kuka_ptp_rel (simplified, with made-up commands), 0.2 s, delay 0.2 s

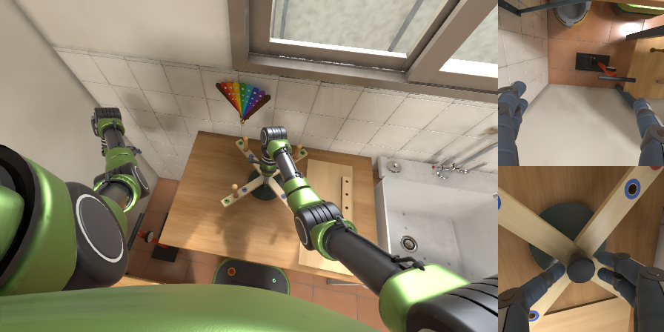R joints -26 26 57 13 -108 27, 537 16 123, 21 0 -98, 98 0 21, 39, tips 0 -28 145, 12 28 146, -12 28 146. L joints 41 32 51 -27 -113 -45, 442 593 158, 0 0 -100, -100 0 0, 126, tips 0 75 145, 12 -74 147, -12 -74 147. Torso joints 836. Camera 98 15 1002, 46 9 -88, 19 -98 0

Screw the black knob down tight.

R: PTP_REL {A1 -0.98, A2 -0.98, A3 1.61, A4 -11.20, A5 4.37, A6 -25.21}
L: PTP_REL {A1 0.00, A2 -0.09, A3 0.19, A4 -0.02, A5 -0.08, A6 -0.04}
